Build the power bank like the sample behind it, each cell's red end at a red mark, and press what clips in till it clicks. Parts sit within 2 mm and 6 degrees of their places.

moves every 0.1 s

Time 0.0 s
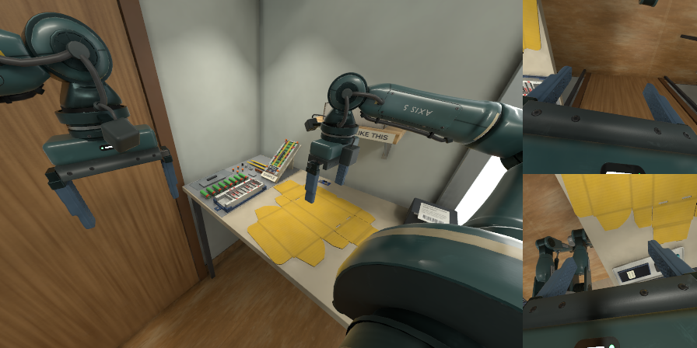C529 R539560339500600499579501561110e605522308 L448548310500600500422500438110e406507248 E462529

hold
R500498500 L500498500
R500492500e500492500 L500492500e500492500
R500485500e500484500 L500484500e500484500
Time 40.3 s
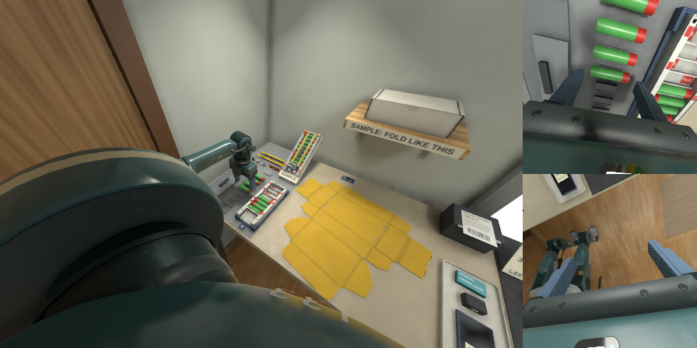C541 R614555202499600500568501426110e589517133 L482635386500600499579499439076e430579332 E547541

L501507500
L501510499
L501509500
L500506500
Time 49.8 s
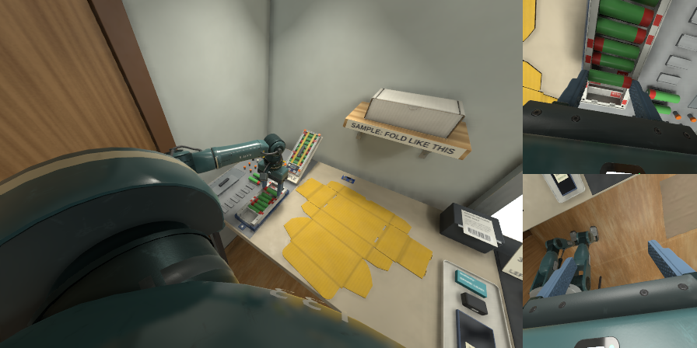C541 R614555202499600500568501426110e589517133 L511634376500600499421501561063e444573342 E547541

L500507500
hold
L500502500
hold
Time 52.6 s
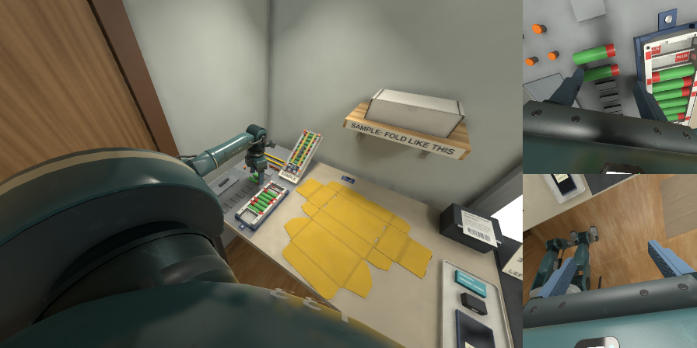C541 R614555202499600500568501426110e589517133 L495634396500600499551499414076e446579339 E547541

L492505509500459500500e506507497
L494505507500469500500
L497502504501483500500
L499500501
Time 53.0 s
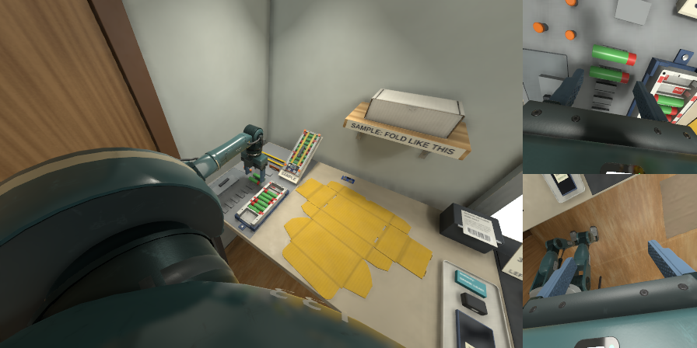C541 R614555202499600500568501426110e589517133 L493635399500600499579499439076e448581339 E547541

L499500500500499500500
hold
hold
L501505500
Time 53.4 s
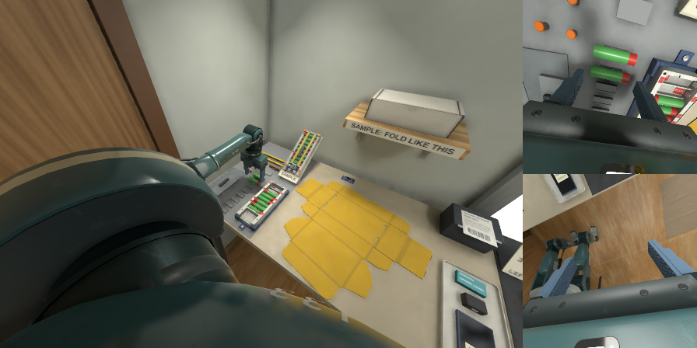C541 R614555202499600500568501426110e589517133 L492635399500600499580499440076e448581339 E547541

L501510499
L501511499
L500508500
hold
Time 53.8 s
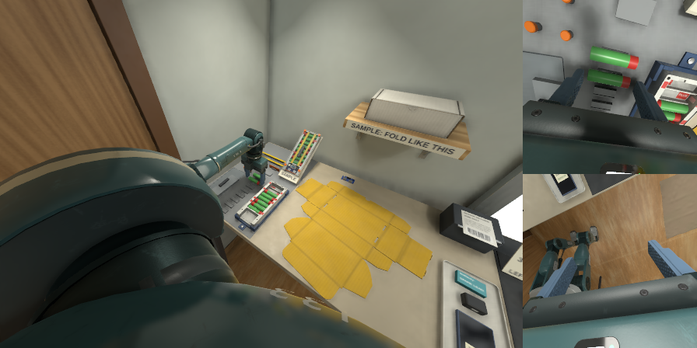C541 R614555202499600500568501426110e589517133 L493639399500600499580499440076e449582338 E547541

hold
L500500500500500500481
hold
hold
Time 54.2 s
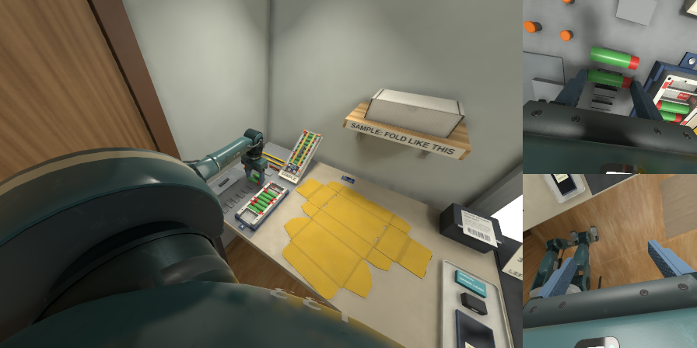C541 R614555202499600500568501426110e589517133 L493639399500600499580499440064e449582338 E547541

hold
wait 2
L500498500500500500492
L503489497
L508479493
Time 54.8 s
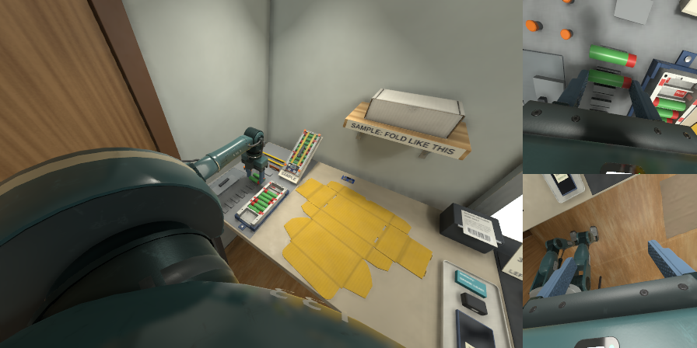C541 R614555202499600500568501426110e589517133 L494636398500600499580499440063e448582338 E547541

L519477484
L529480476
L536489470e512510496
L537496470e516513494
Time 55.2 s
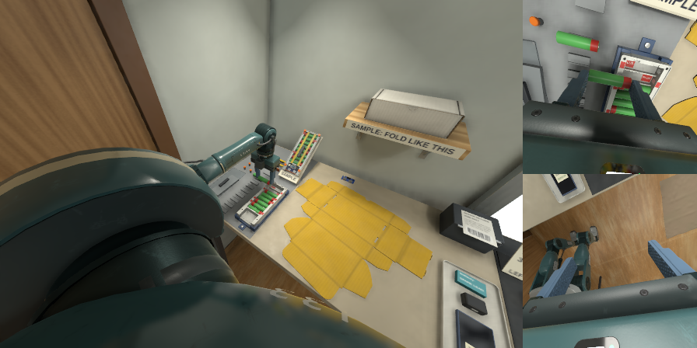C541 R614555202499600500568501426110e589517133 L506630388500600499580499439063e450583338 E547541

L531503474
L525504480
L514504489
hold
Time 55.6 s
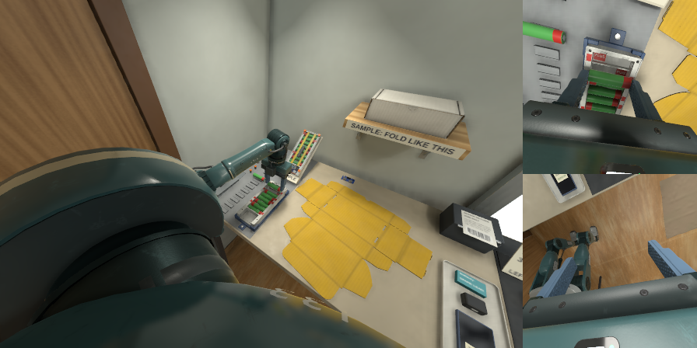C541 R614555202499600500568501426110e589517133 L514631381500600499580499439063e455587336 E547541

L500500500
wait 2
L499501500500501500500
L499504499
L500507499
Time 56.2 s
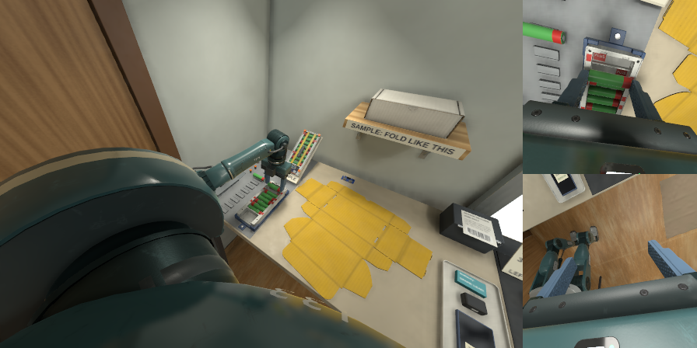C541 R614555202499600500568501426110e589517133 L514632381500600499579499439063e455587336 E547541

L500508500
L500508500
L500508500
hold
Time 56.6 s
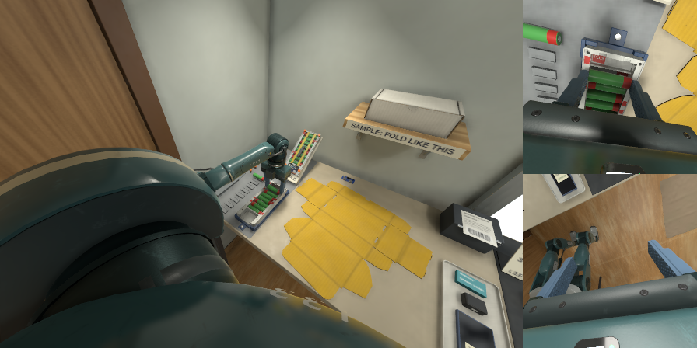C541 R614555202499600500568501426110e589517133 L514635380500600499579499439063e455588335 E547541

hold
hold
L500500500500500500510
L500500500500500500508
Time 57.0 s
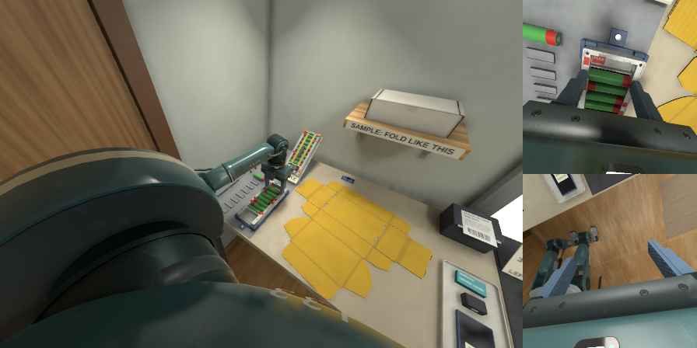C541 R614555202499600500568501426110e589517133 L514636380500600499579499439070e455588335 E547541

hold
hold
L499499501
L496493505
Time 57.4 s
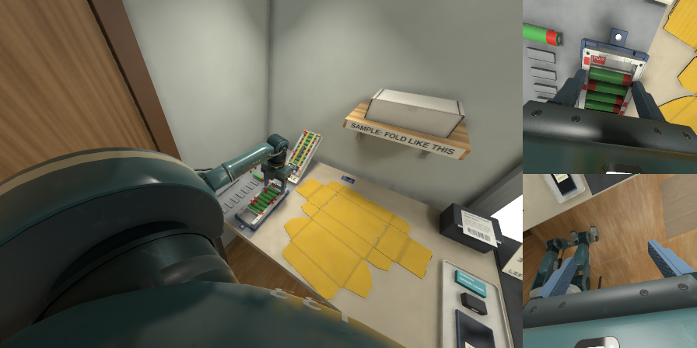C541 R614555202499600500568501426110e589517133 L514635381500600499579499439071e455588335 E547541

L492487512500500500505
L484490524
L476496535
L473501541
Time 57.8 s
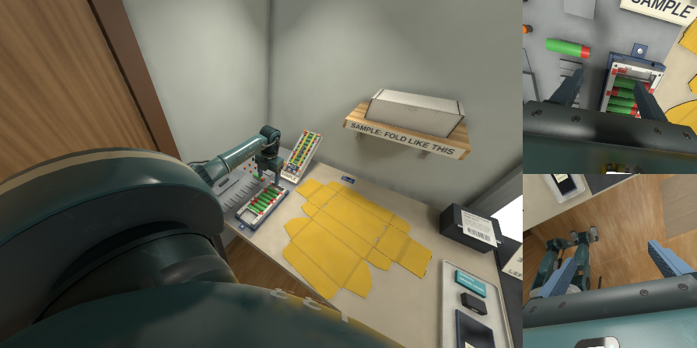C541 R614555202499600500568501426110e589517133 L506632392500600499579499439076e454583339 E547541

L473504540
L478508533
L483509525501499500500
L491507514
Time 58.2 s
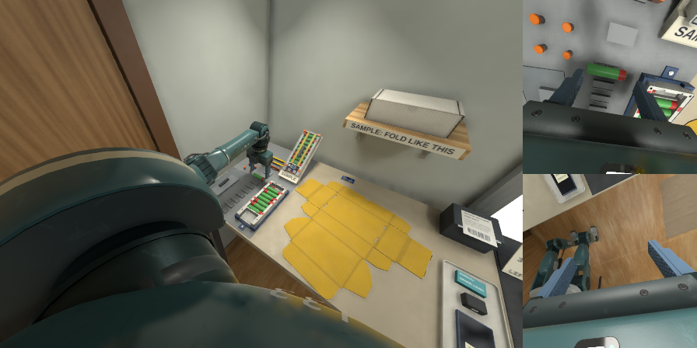C541 R614555202499600500568501426110e589517133 L498635405500600499580499439076e457578342 E547541

L497503505
hold
hold
L500505499e503505498
L500509499
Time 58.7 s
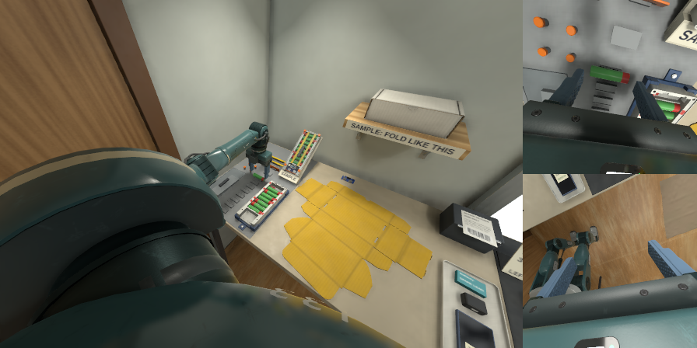C541 R614555202499600500568501426110e589517133 L498636405500600499580499439076e457579342 E547541

L501511499
L500508500500500500481
L500505500
hold
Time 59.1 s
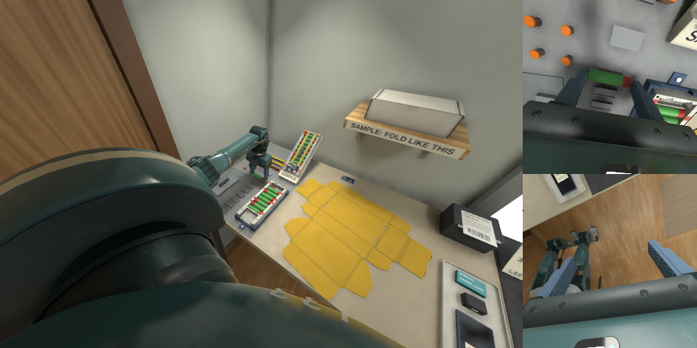C541 R614555202499600500568501426110e589517133 L498639405500600499580499439064e458580341 E547541

hold
L500499500500501500500
L502492499500507500492
L503485497500514500500
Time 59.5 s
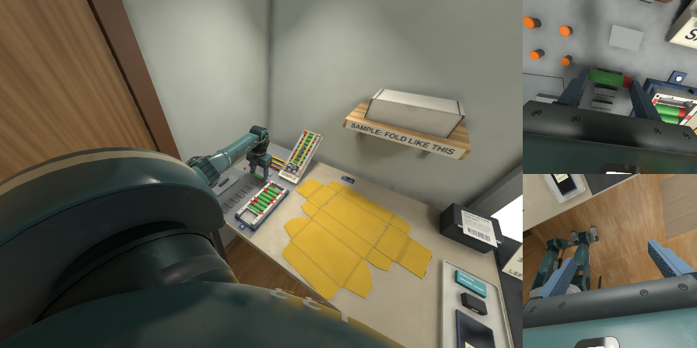C541 R614555202499600500568501426110e589517133 L498638405500600499577499436063e458580341 E547541

L505483495500528500500
L506486493500541500500
L508488491500547500500
L509490491500548500500
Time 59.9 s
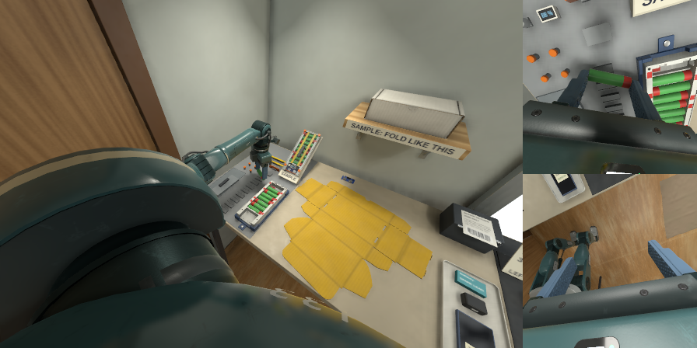C541 R614555202499600500568501426110e589517133 L501632402500600499535499406063e455577343 E547541

L510493490500548500500e497498501
L511494489500549500500
L511497488500548500500
L511498489500549500500
